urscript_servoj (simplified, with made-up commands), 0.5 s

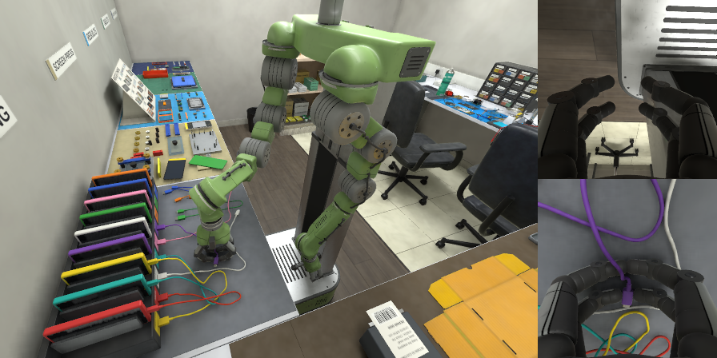R joints -49 26 28 52 49 -132 -69, 433 217 822, 1 3 -100, -97 23 -1, 0, tips 18 -6 133, 18 6 133, -18 14 131, -18 -14 131. L joints 0 -56 43 48 164 59 -106, 18 198 462, -27 0 -96, 0 -100 0, 30, tips 18 23 147, 18 -23 147, -18 -23 147, -18 23 147. Torso joints 656. Base. Camera 457 675 1495, -29 -72 -63, -94 35 4
right: servoj([-0.8603, 0.4599, 0.4925, 0.9010, 0.8497, -2.2982, -1.2044])
right: rq_move(255)
right: set_thumb([0.018, -0.006, 0.133])
right: set_index([0.018, 0.006, 0.133])
right: set_middle([-0.018, 0.014, 0.131])
right: set_ring([-0.018, -0.014, 0.131])
left: servoj([0.0000, -0.9716, 0.7461, 0.8362, 2.8664, 1.0283, -1.8436])
left: rq_move(194)
left: set_thumb([0.018, 0.023, 0.147])
left: set_index([0.018, -0.023, 0.147])
left: set_middle([-0.018, -0.023, 0.147])
left: set_ring([-0.018, 0.023, 0.147])
set_torso([0.656])
set_base([0.000, 0.000, 0.0000])

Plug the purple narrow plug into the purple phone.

right: servoj([-0.8597, 0.4572, 0.4877, 0.9040, 0.8457, -2.2892, -1.2101])
right: set_thumb([0.018, 0.013, 0.116])
right: set_index([0.018, -0.023, 0.107])
right: set_middle([-0.018, -0.013, 0.111])
right: set_ring([-0.018, 0.012, 0.112])
left: servoj([0.0001, -0.9725, 0.7469, 0.8370, 2.8661, 1.0292, -1.8440])
left: set_thumb([0.018, 0.023, 0.146])
set_base([0.000, 0.000, -0.0004])
